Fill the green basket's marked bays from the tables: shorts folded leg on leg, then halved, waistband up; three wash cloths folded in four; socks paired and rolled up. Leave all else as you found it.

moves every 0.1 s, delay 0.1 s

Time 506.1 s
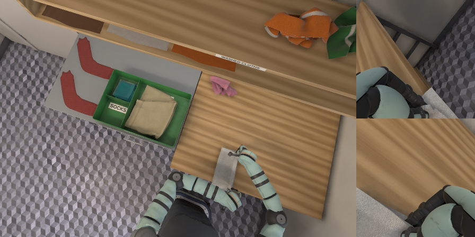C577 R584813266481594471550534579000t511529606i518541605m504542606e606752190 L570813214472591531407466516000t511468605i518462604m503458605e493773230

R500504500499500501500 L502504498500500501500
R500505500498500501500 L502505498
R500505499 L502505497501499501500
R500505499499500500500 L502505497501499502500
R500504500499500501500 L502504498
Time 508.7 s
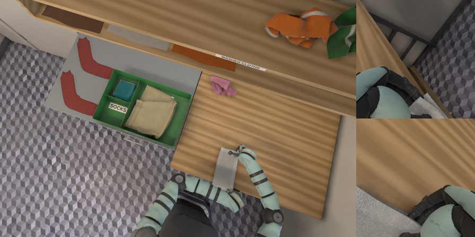C577 R584818266480593469550538578017t513524604i518555605m503554605e603755191 L572818213469590531408464515018t513476604i517445605m503445605e495775228

R501496508 L508497497
R501495507 L508495497
R501492506502499499500 L506492497499502498500
R500487503504498497500 L504487498498505494500
R499482501507497496500 L502482499498506491500
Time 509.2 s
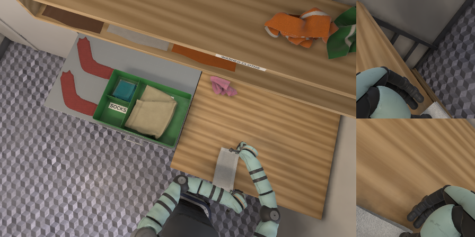C577 R586815271481593470549536579017t513524604i518555605m503554605e599754193 L576816212472591531408466517018t513476604i517445605m503445605e499773226

R498477500508497495500 L500477498497508489500
R500476497508496495500 L496475501497504489500
R503480494509494496500 L489475505497496491500
R507483489509493496500 L480475509497490492500
R511484483509493496500 L470475514497488492500
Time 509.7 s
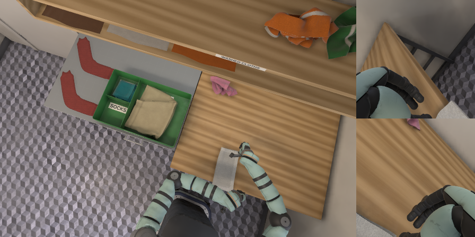C577 R587805270491598484544518588017t513524604i518555605m503554605e609749188 L574803213491596527403485521018t513476604i517445605m503445605e491773231

R512485479508493496500e528492477 L462477518497488493500e460503515
R511487478508494497500e525493476 L458479519498488493500e456504512
R508491479508494497500 L458483520497487494500
R504494480508495497500 L461487519496487496500
R501496481508497497500 L464490519495487498500
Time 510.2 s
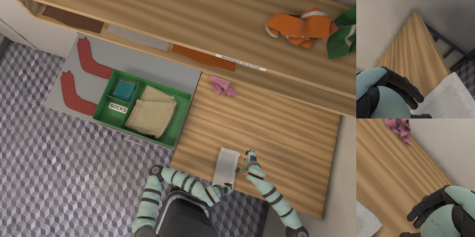C577 R593799260500600501534499594017t513524604i518555605m503554605e624745175 L554793223499598520400500498018t513476604i517445605m503445605e469774239

R499497480507498498500 L466491519494487499500
R498497479507499498500 L467492520494487499500
R497497479507499498500 L468493520494487499500e467497499
R495498478506499498500 L469494520494488499500
R494498478506499498500 L470495519495488499500
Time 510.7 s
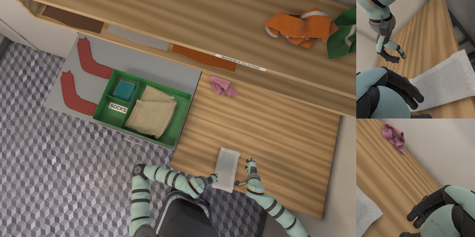C577 R593798250504599514530485594017t513524604i518555605m503554605e631747164 L537789233499600510403502476018t513476604i517445605m503445605e448772240

R494499479506499498500 L471496519495489499500
R493499479505499498500 L472497518495490499500
R494498484504499498500 L479498513497492500500
L491498506
hold
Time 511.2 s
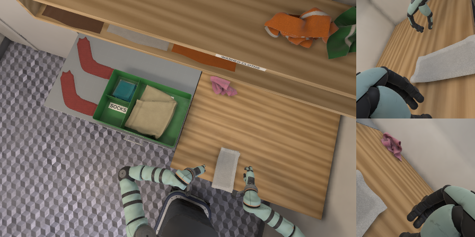C577 R589797240507597525528474593017t513524604i518555605m503554605e635749157 L522788243500600501410501457018t513476604i517445605m503445605e431768238

hold
R500499499 L500499499500500500500
hold
R497499497t500496500i500503500m500504500
R488503488503500499500t500491500i500509500m500509500e499505501
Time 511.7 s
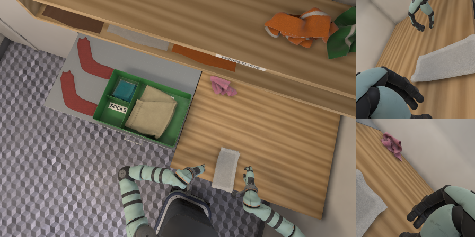C577 R589798239507597525527474593017t513524604i518555605m503555605e635749157 L522788243500600500410500457018t513476604i517445605m503445605e431768238

R478507477506500498500t500488500i500511500m500512500
R473509473508501498500
R472511473509501498500
R473512474509500497500i500502500
R474512475509500497500e487535502
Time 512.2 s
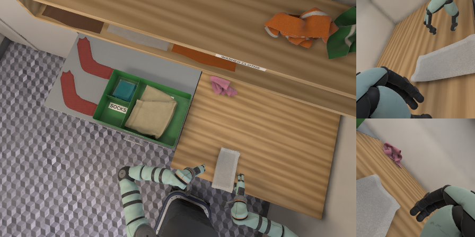C577 R577803228511592537527461588041t513512604i518566605m503567605e633759157 L522788243500600500410500457018t513476604i517445605m503445605e431768238

R475514478509501497500e485535501
R477515481509501497500e483536499
R478517482509500497500e482533497
R479519484508500498500e482531496
R482519487508500498500e483525497
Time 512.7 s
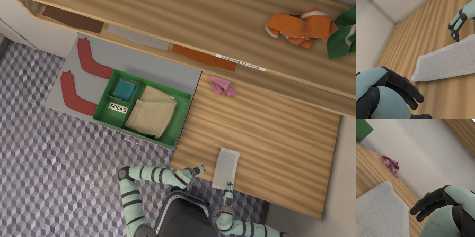C577 R564812217517583553525445580042t513512604i518567605m503567605e624780156 L522788243500600500410500457018t513476604i517445605m503445605e431768238

R485519490508500498500
R491517494506500498500
R496513499503500499500
R500508503
R502504505
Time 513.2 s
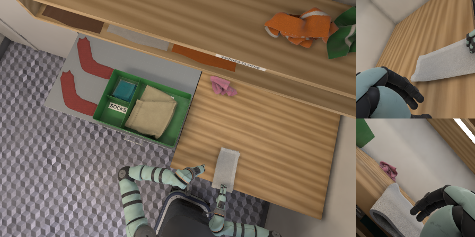C577 R558821215519577561524436573042t513512604i518567605m503567605e617790154 L522788243500600501410500457018t513476604i517445605m503445605e431768238

R502502506
R502500507
R503499507e502493508
R503498506
R502498503
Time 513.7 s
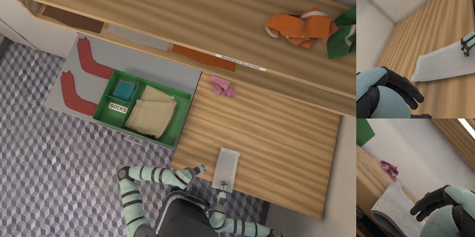C577 R560822219519577561523436573042t513512604i518567605m503567605e617788157 L522788243500600500410500457018t513476604i517445605m503445605e431768238

hold
R500499499501500499500
hold
R500499499500500500500
R500498499
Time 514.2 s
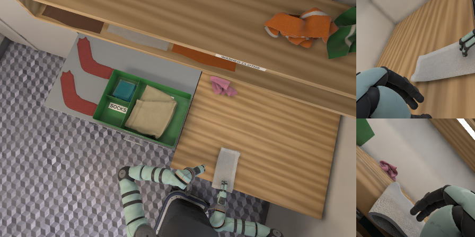C577 R560822219519576562523436573042t513512604i518567605m503567605e617788157 L522788243500600501410500457018t513476604i517445605m503445605e431768238

R500495500
R500492500
R500491500
R500491500
R500491500
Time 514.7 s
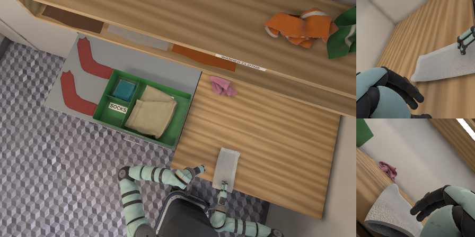C577 R560819220519577561523436573042t513512604i518567605m503567605e618787157 L522788243500600500410500457018t513476604i517445605m503445605e431768238

R500492500
R500495499
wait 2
Rt500503500i500498500m500498500
Rt500506500i500495500m500495500
hold
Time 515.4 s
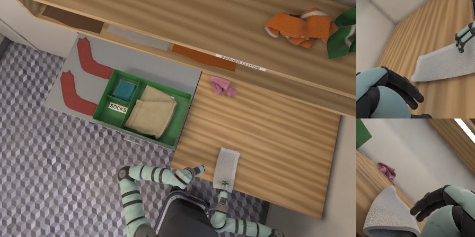C577 R560817220519577561523436573041t513512604i518566605m503567605e618787157 L522788243500600500410500457018t513476604i517445605m503445605e431768238

Rt500504500i500496500m500495500
Rt500504500i500496500m500495500
Rt500504500i500496500m500496500
Rt500504500i500496500m500496500
Rt500504500i500496500m500496500
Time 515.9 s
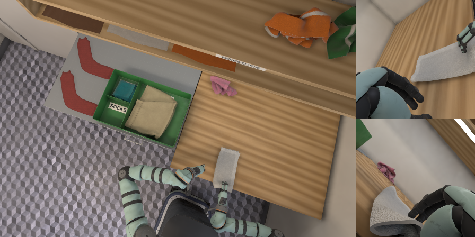C577 R560817220519577561523436573027t513519604i518559605m503559605e618787157 L522788243500600500410500457018t513476604i517445605m503445605e431768238

Rt500504500i500496500m500496500
Rt500504500i500496500m500495500
Rt500504500i500496500m500495500
Rt500504500i500496500m500495500
Rt500505500i500496500m500495500
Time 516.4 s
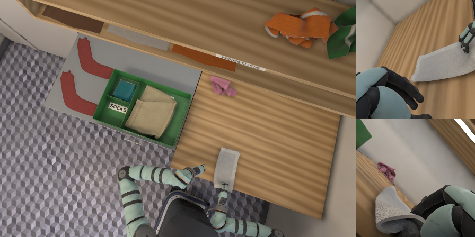C577 R560817220519577561523436573014t513525605i518553605m503552605e618787157 L522788243500600500410500457018t513476604i517445605m503445605e431768238

Rt500505500i500495500
Rt500505498i500497499m500498499
Rt501517494i499490496m501494498
Rt503526488i499484493m501491496
Rt503525488
Rt503524489
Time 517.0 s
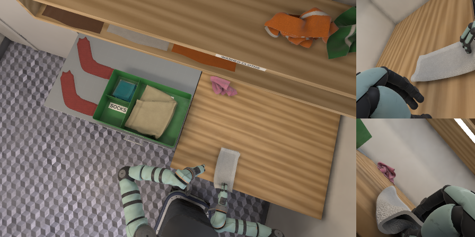C577 R560817220519577561523436573003t512531604i517547604m504547605e618787157 L522788243500600500410500457018t513476604i517445605m503445605e431768238

Rt503522490i500487494
Rt503520491i500488495m500493497
Rt502518493i499489496
Rt501517494i498491497m500494498
Rt501515495
Rt501514495i499492497m500495498
Rt501511496i499493497
Rt501510497i499494498m500497499
R499499498t500501499i500502500m500504500
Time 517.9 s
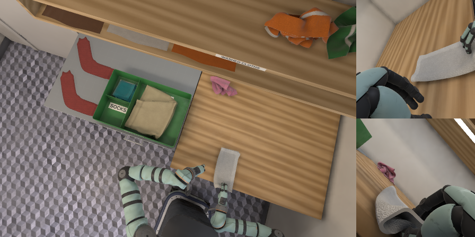C577 R560817220519577561523436573004t513530604i518547605m503547605e618787157 L522788243500600500410500457018t513476604i517445605m503445605e431768238

R498500496t500488501i500514501m500515501
R498501495t500481500i500519500m500519500
R499501495t500482500i500518500m500516500
R499502495501500500500i500510499m500509499
R499503495502500499500t500496500i500504500
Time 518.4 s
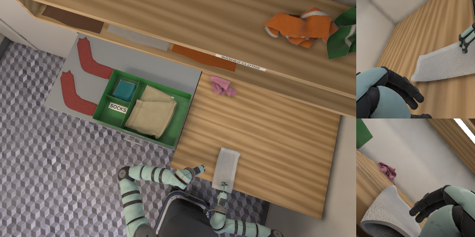C577 R560818218519577561523436573041t513513605i518567606m503566606e618788156 L522788243500600500410500457018t513476604i517445605m503445605e431768238

R499503495503500499500e498501501
R499503495504500499500
R498504495505500499500
R499504496505500499500
R499503498503500499500
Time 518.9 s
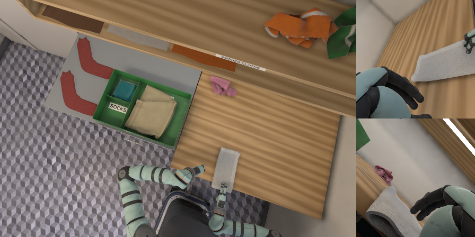C577 R559821216521571567522430568046t513510605i518569606m503568605e616790155 L522788243500600500410500457018t513476604i517445605m503445605e431768238

R500501500502500499500
R501501502
R501501503
R501500504
R502499504
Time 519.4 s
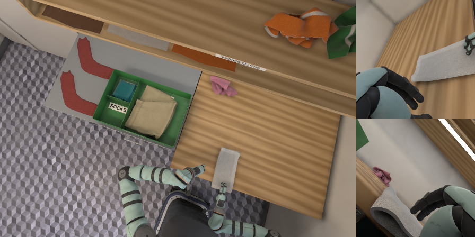C577 R559822217521570569521428566046t513510605i518569606m503568605e616790155 L522788243500600500410500457018t513476604i517445605m503445605e431768238

hold
hold
R500499501
R501499504
R502498505
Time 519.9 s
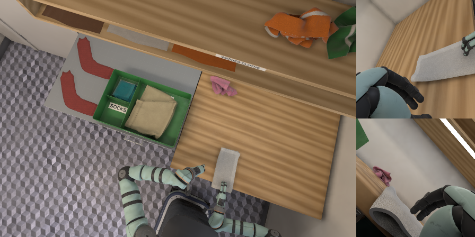C577 R560822219521570569521428566046t513510605i518569606m503568605e616790156 L522788243500600501410500457018t513476604i517445605m503445605e431768238

R502497504
R501498504
R501498503
R501498502
hold
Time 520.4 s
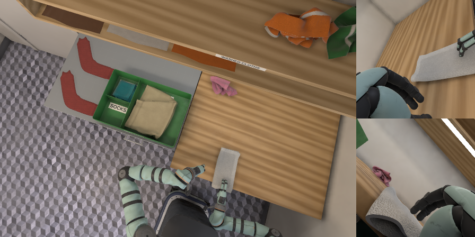C577 R561822222521570569521428566046t513510605i518569606m503568605e616789157 L522788243500600500410500457018t513476604i517445605m503445605e431768238

R500499499
hold
Rt500500499
R500497498
R499495497
R499494497e501496503
R499493497
R499493497
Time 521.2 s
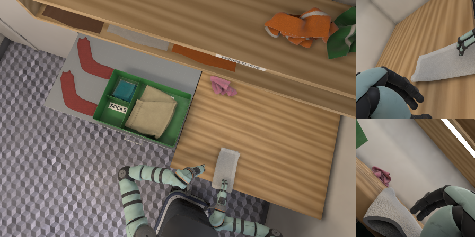C577 R561821221521570569521428566046t513510604i518569606m503568605e617788158 L522788243500600501410500457018t513476604i517445605m503445605e431768238

R499493497t500500501
R499493498
R500493499
R500493499
R500493499
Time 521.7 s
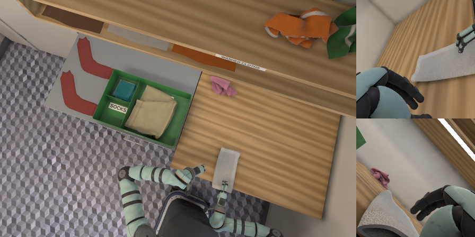C577 R560818220521570568521428566046t513510605i518569606m503568605e617788157 L522788243500600500410500457018t513476604i517445605m503445605e431768238

R500493500
R500494500
R500496500
hold
hold
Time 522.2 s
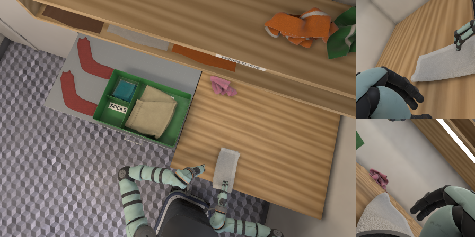C577 R560815220521570569521428566046t513510605i518569606m503568605e617787158 L522788243500600500410500457018t513476604i517445605m503445605e431768238

R500499499t500502500i500497500m500497501
R500500499499500500500t500505500i500495500m500495501
Ri500495500m500495500
R500500499499500501500t500504500i500495500m500494500
R500500499t500504500i500494500m500494500
R500500499499500500500t500505500i500494500m500494500
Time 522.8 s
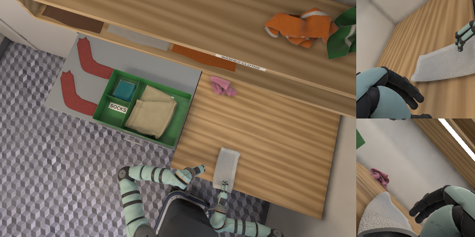C577 R560816220521571568522429567036t513514605i518563606m503563606e618787157 L522788243500600500410500457018t513476604i517445605m503445605e431768238

R500500499498500500500t500505500i500494500m500494500
R500500499t500506500i500494500m500494500
R500500499499500500500t500506500i500494500m500494500
R500500499499500501500t500506500i500494500m500494500
R500500499499500501500t500506499i500494499m500494499
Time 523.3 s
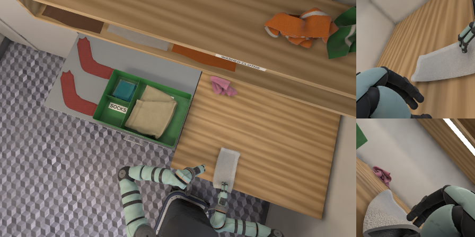C577 R561816220521573566522431569019t513521605i518554606m503553606e618787157 L522788243500600500410500457018t513476604i517445605m503445605e431768238

R500500498499500500500t500506499
R500500498499500500500t500506500i500497500
Rm500499500
R499499499499500500500t500505498i499497499m500497499
Rt501517494i499488496m500492498
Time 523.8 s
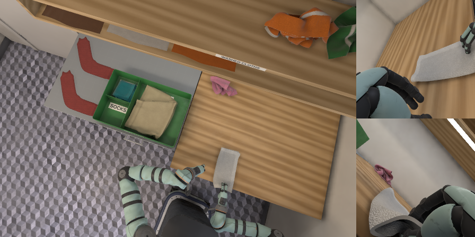C577 R561817220520574564522433570007t513528605i518549606m503548605e618787157 L522788243500600500410500457018t513476604i517445605m503445605e431768238

Rt502521491i499485494m501491496
Rt502518493i499488495m501493497
Rt501515495i499491497m500495498
Rt501511497i499494498m500496499
Rt501509497i500495498m500497499
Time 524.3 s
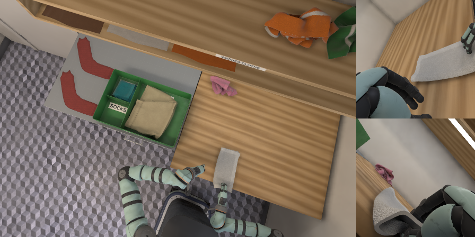C577 R560817220520574564522433571004t513529604i517546605m504545605e618787157 L522788243500600500410500457018t513476604i517445605m503445605e431768238

Rt501507498i500496498
Rt500506498i500496499
Rt500505499i500497499m500498499
Rt500504499
Ri500498499
Rt500504499
R500495500499500501500e502495504
R501488501496500502500e504491506
R501483502494500502500t500503500i500498500
R501481502493500502500m500499500
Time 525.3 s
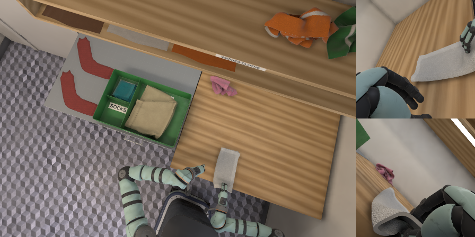C577 R561815220519577562523436573005t513528605i518547605m504545605e619785158 L522788243500600500410500457018t513476604i517445605m503445605e431768238

R501482504492500502500t500503499
R502483506491500503500t500504499m500498500
R503483507490500503500i500497499e504486509
R503484509489500503500
R503485511489500503500m500498499
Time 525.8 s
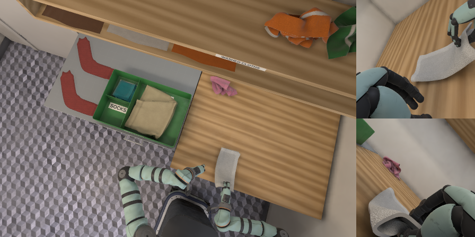C577 R562807223515587548526450583006t513527605i518547606m504545606e621780161 L522788243500600501410500457018t513476604i517445605m503445605e431768238

R504486512489500503500
R504487513488500504500
R504489514488500504500e503479512
R505490515488500504500
R505491516488500504500
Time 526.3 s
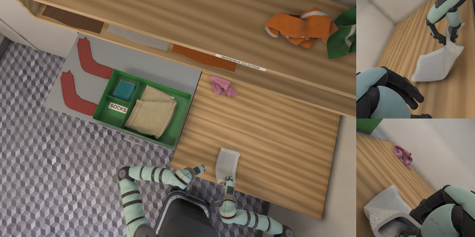C577 R563801229509595529529470591005t513527605i518546605m504545606e622771167 L522788243500600501410500457018t513476604i517445605m503445605e431768238

R505492516489500504500
R505493517489500503500
R506495517489500503500
R506496517489500504500i500499500
R505498517490500504500
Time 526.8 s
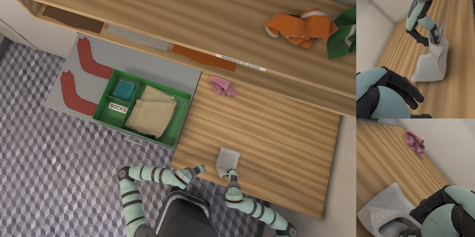C577 R566798238502600507530493595005t513527606i518546605m504545606e621763173 L522788243500600501410500457018t513476604i517445605m503445605e431768237

R505501516491500503500
R505502516491500503500
R505504516491500503500
R505505515492500502500
R505506514493500502500
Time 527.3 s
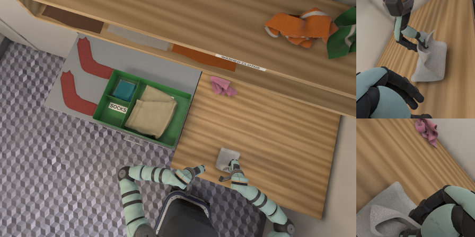C577 R569799248495599485530516594005t513527606i518546606m504545606e617760179 L522788243500600501410500457018t513476604i517445605m503445605e431768237

R504504510495500502500
R502501504
L500498498
hold
hold
